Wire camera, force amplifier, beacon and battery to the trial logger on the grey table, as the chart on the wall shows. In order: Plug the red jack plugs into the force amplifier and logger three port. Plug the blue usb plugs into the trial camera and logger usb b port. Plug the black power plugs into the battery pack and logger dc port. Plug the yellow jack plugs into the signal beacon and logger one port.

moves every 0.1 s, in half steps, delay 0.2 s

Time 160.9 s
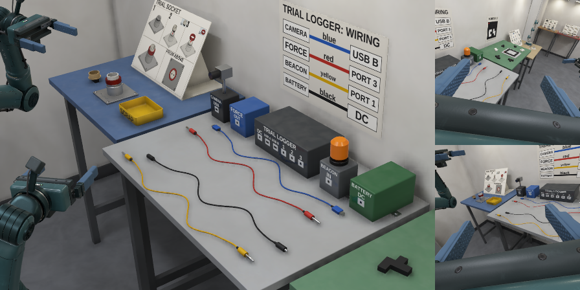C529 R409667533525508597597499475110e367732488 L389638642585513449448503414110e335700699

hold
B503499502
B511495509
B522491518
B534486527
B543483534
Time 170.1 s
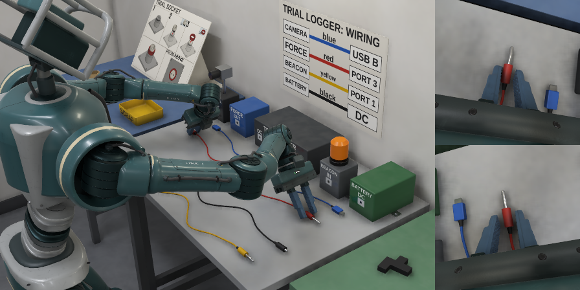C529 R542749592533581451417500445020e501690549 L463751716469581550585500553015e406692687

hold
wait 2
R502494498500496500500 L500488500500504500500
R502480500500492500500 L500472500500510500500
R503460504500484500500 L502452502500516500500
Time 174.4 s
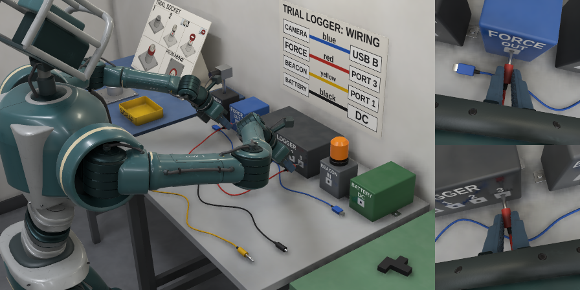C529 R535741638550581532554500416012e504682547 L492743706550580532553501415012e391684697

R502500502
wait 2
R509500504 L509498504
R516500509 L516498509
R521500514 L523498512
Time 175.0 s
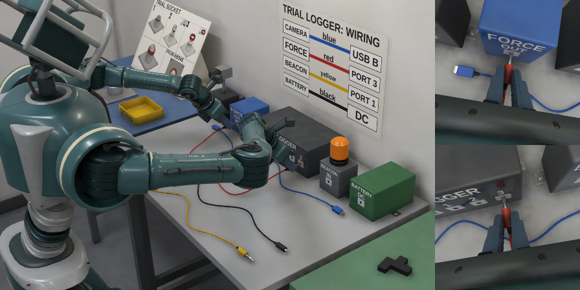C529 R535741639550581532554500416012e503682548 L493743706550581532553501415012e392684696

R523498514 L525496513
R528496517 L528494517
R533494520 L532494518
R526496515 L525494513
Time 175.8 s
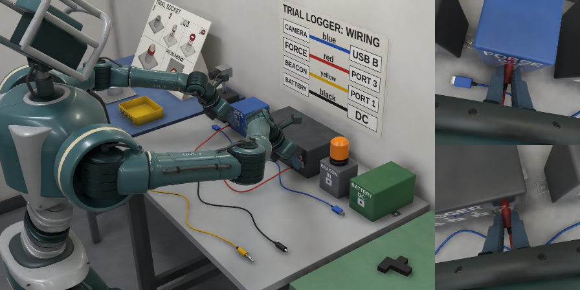C529 R539741641548582530554500416012e502682552 L497743709548582531553501415012e397684694

R497500496 L497498496
R495500497 L497498496
L497498496
hold
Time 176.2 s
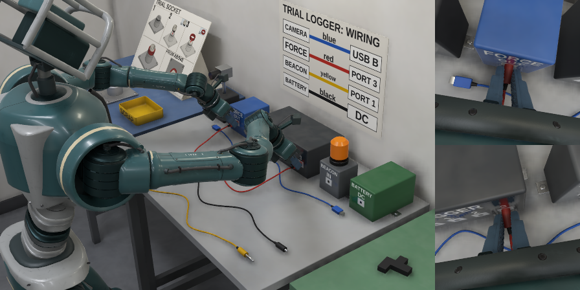C529 R539741641550581532554500416012e503682550 L497743709550581532553501415012e396685695

hold
R498500498500500500514 L497498496500500500514
L498496498
R495490497500506500500 L494488499500496500500
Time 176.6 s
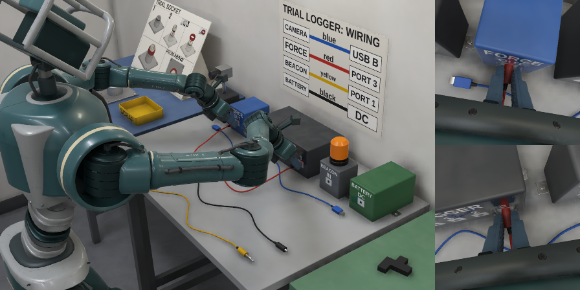C529 R539741641550580532554500416012e503682550 L497743709550581532553501415013e395685695

R494480493500512500540 L489476498500488500540
R489464486500522500540 L480460494500478500540
R489460474500530500540 L476450493500468500540e499478504
R495468466500536500540 L477460497500464500540e506482501
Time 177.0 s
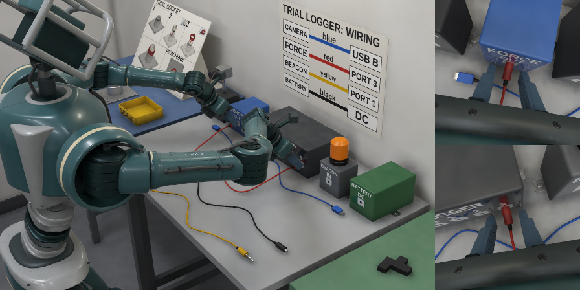C529 R538738640552580529549500413039e503681550 L495739708548581535557501418040e394684696

R507484462500538500535 L482480500500462500500e516488497
R514494460500540500500 L484494503500460500500
R516498458500540500500 L487498505500460500500
R518500458498538500500 L487500505500460500500
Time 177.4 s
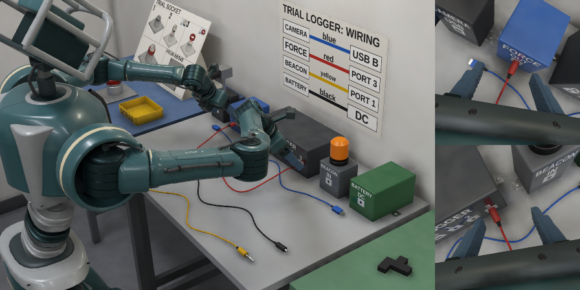C529 R538732633558580515525500403075e503679550 L490732707538580546577500436076e395680696

R518502458498538500500e498494502 L487500505500462500500
R516502458500538500500 L487502505500462500500
R516500456500538498500 L486500503500462500500
R516500456500538500500 L486500503500460502500
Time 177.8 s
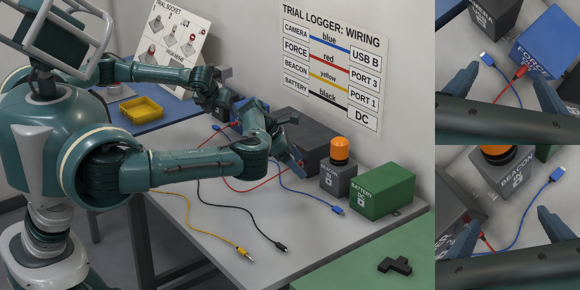C529 R542732624560580498496500400088e503679551 L488732709524580555592500460084e401681694

R516500458500540500500 L486500503500460502500
R514500458498540500500 L486500501500462500500
R512500459498538500500 L484502501500462500500
R514500458500538500500 L484500503500462500500
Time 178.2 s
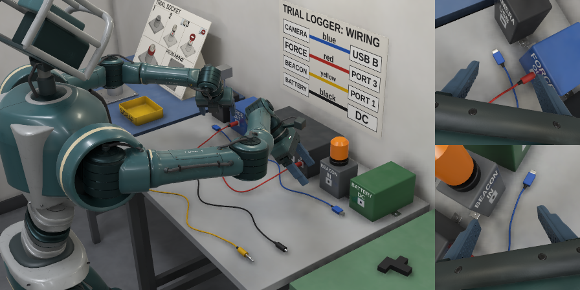C529 R545732615557580481468500405088e503679551 L485732709507580560599500488084e407681690

R514500458500538500500 L486500501500462500500
R514500458500538500500 L488500500500460500500
R512502459498538498500 L485502499500460502500
R510506461498538498500 L487506498500462502500
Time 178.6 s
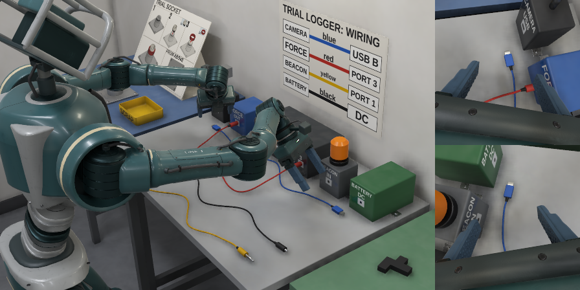C529 R548732606550580466443500418088e502679552 L482732710490580559599500516084e412682687

R508510468500536500500 L489512498500464500500
R505520476500532500500 L491526498500468500500
R501530485500526500500 L494538499502474500500
R499528494500518500500 L496536499502482500500
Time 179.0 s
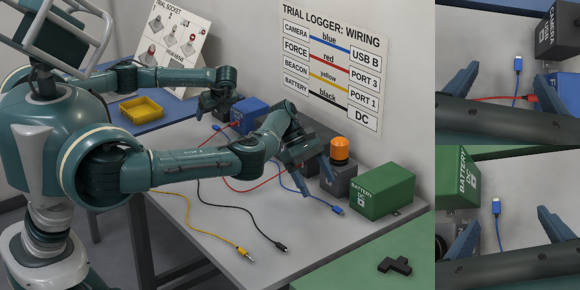C529 R550734599539580454423500436088e502680554 L479734710474580554590500543084e418683682

R498520498500512500500 L498524500500488500500
L500512500
hold
R502500500
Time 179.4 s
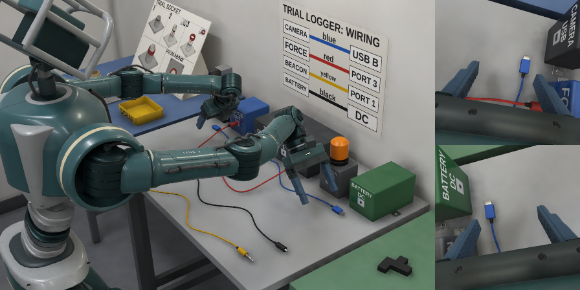C529 R550739597533580449416500446088e499683558 L478740710467580551584500554084e422686678

hold
R502502500500500500493 L498502502500500500490
R505510497 L500510508
R513518493 L502520518500502500500
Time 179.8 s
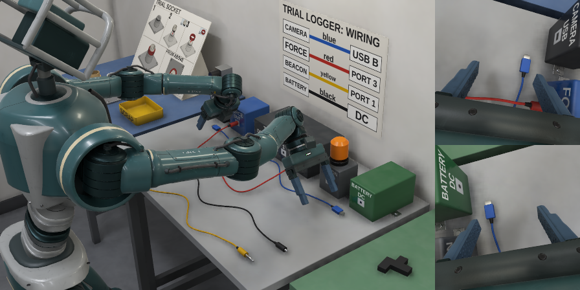C529 R550739597533580449416500446088e499683559 L479740710467580551584500554083e422686677

R520528490498498500500 L503528526500504500500
R522534487 L500534529
R517532484 L495534526
R515526483 L492528520
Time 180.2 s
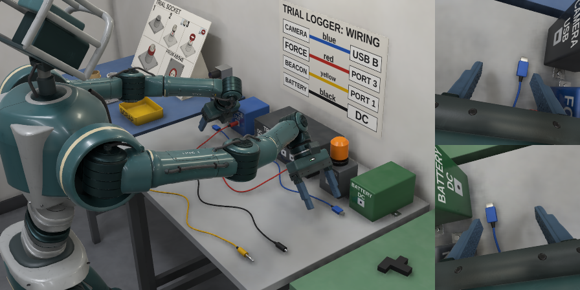C529 R553743596533579449416499446081e498685560 L479745714468579552585500553074e423687676

R511520485 L493520514
R506516491 L494514509
hold
hold
